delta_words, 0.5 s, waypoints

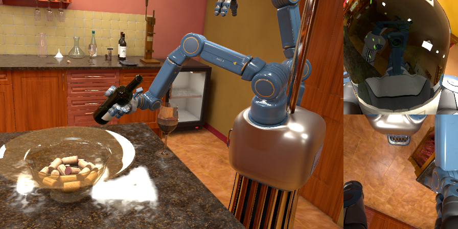R 246 31 1472, 0 100 0, -57 0 -82, 115, tips 0 -72 116, 15 70 117, -15 70 117. L -201 405 1231, -69 -14 -71, -46 -68 58, 47, tips 0 36 115, 15 -33 117, -16 -33 117. Camera 576, 3 33 94, 100 -9 0

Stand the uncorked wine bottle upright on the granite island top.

R right 1 L left 35 down 5 away 20 tipnear 13 cw 11 tipright 11 close 14t500479493i499521491m500520492
